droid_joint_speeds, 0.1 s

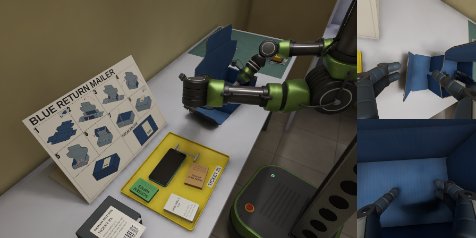R joints -25 -9 89 36 -50 85, 450 -24 22, 43 -1 -90, 8 -100 5, 72, tips 0 -45 145, 12 44 146, -12 44 146. L joints 33 -8 96 68 -98 62, 451 253 119, 42 -37 -83, 7 -90 43, 60, tips 0 38 137, 12 -38 139, -12 -39 140. Torso joints 707. Base. Camera 13 850 667, 50 -56 -66, -74 -67 1

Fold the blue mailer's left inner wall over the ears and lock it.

[0.00, 0.00, 0.00, 0.00, 0.00, 0.00, 0.40, 0.000, 0.000, 0.000, 0.000, 0.000, 0.000, 0.000, 0.000, 0.000, 0.36, 0.26, -1.00, 0.69, -0.10, -0.66, 0.53, 0.000, 0.000, 0.000, 0.000, 0.000, 0.000, 0.000, 0.000, 0.000, 0.000, 0.000, 0.000, 0.00]
